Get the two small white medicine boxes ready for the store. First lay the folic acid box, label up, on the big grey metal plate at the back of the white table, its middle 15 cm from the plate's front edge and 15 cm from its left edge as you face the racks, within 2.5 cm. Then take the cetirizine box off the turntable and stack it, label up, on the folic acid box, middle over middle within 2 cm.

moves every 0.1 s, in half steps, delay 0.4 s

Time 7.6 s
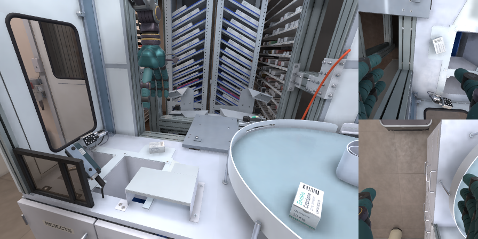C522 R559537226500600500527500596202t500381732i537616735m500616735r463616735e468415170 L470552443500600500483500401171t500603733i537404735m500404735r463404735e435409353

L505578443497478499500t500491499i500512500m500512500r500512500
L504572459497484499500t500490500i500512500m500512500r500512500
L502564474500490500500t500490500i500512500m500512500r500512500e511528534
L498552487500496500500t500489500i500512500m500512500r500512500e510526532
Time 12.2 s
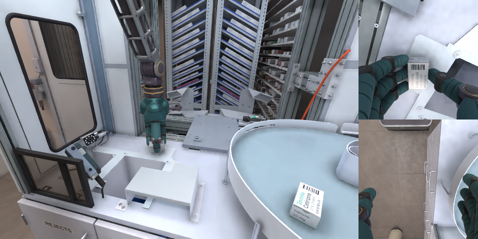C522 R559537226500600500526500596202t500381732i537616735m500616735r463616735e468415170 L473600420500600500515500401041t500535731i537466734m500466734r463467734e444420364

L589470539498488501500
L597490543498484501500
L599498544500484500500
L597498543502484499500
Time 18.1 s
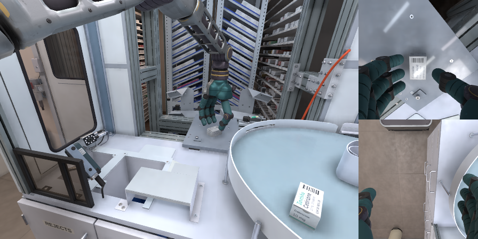C522 R559537226500600500527500596202t500381732i537616735m500616735r463616735e468415169 L549585452501600501550500413065t500548732i537455735m500454735r463455735e480457373

L462430415497494502500e462426458
L463440409497494502500e461430456
L466446402495494503500e465438456
L474452397495494503500e470446455
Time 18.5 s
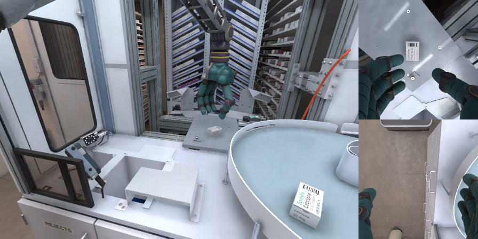C522 R559537225500600500527500596202t500381732i537616735m500616735r463616735e468415170 L545566442501600502552501415065t500548732i537455735m500454735r463455735e473437364

L485460392495494503500
L496470390495494503500
L505476388495494503500
L513484387495492503500
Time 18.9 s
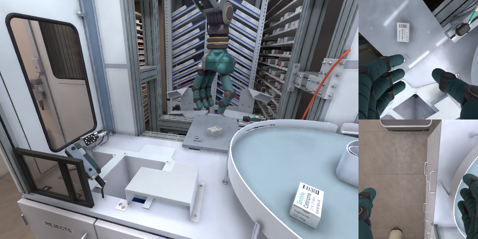C522 R559537226500600500527500596202t500381732i537616735m500616735r463616735e468415170 L538554424502600502556501417066t500548732i537455735m500454735r463455735e462419353

L521492387495492503500
L526496388497494502500
L527498390497494502500
L527496390496494501500
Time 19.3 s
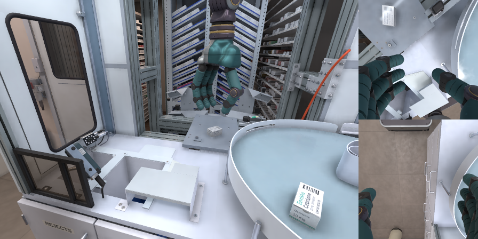C522 R559537225500600500527500596202t500381732i537616735m500616735r463616735e468415170 L537547402501600502560501420066t500548732i537455735m500454735r463455735e455408342

L526496388496494501500
L526496388497494499500
L527496390497494499500
L527496390497494499500
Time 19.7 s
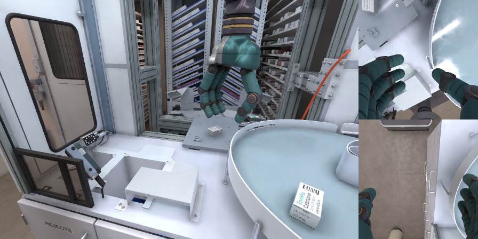C522 R559537226500600500527500596202t500381732i537616735m500616735r463616735e468415170 L542547379500600501564501423066t500548732i537455735m500454735r463455735e454404336

L527496390497494499500
L527496390497496499500e524506493
L527496390497496499500
L527496393497496499500
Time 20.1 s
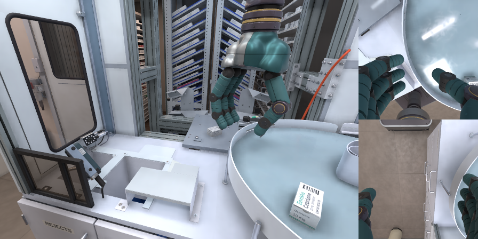C522 R559537225500600500527500596202t500381732i537616735m500616735r463616735e468415170 L548547356500600501568500427066t500548732i537455735m500454735r463455735e454402331

L525498397497496499500
L521498406
L517502418
L514504435
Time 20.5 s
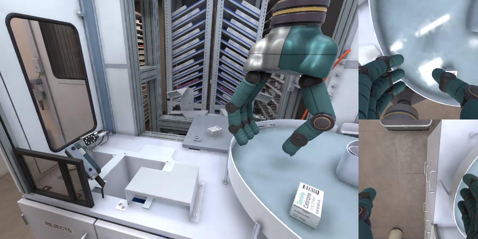C522 R559537225500600500527500596202t500381732i537616735m500616735r463616735e468415170 L554547334500600501571500430066t500548732i537455735m500454735r463455735e458402329

L509508453
L504510471
L502508484
L498502494
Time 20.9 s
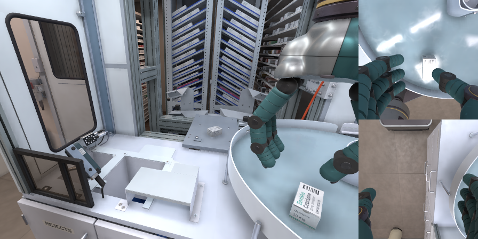C522 R559537225500600500527500596202t500381732i537616735m500616735r463616735e468415170 L559547314500600501573500431066t500548732i537455735m500454735r463455735e464403325

hold
hold
hold
L499510498r500501500
